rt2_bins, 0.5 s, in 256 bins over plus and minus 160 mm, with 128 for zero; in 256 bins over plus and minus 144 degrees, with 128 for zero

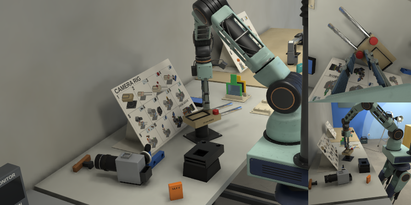R 465 -264 128, 0 0 -100, -55 84 0, 35. Base. Camera -401 1293 870, 55 -75 -38, -83 -55 -10

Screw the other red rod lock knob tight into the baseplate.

0 128 128 128 128 128 168 254 128 128 128
